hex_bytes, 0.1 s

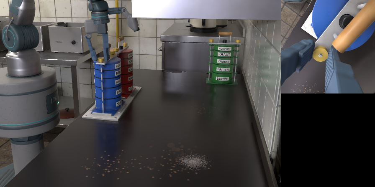R -141 267 1242, 6 100 1, 99 -7 15, 25. Base. Camera 505, 0 32 95, 100 0 0

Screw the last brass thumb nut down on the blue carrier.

7E47FA8008087CBA9AFFF800800800
